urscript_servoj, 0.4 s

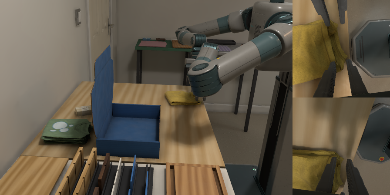R joints 68 34 -88 139 -113 83 8, 372 -55 35, -1 24 -97, -100 -9 -1, 24. L joints 68 34 -89 142 64 -84 21, 362 60 35, 3 -24 -97, -100 -9 -1, 26. Torso joints 704. Base. Camera 581 1382 557, 4 -93 -37, -100 -5 3
servoj([1.1925, 0.5899, -1.5435, 2.4176, -1.9690, 1.4452, 0.1449]) # right
rq_move(207) # right
servoj([1.1842, 0.5918, -1.5598, 2.4734, 1.1101, -1.4719, 0.3706]) # left
rq_move(203) # left
set_torso([0.704])
set_base([0.000, 0.000, 0.0000])

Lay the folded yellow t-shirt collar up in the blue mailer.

servoj([1.2254, 0.5874, -1.5213, 2.3964, -1.8527, 1.4402, 0.1191]) # right
rq_move(204) # right
servoj([1.2096, 0.5996, -1.5272, 2.4560, 1.2241, -1.4493, 0.3372]) # left
set_base([0.000, 0.000, -0.0004])
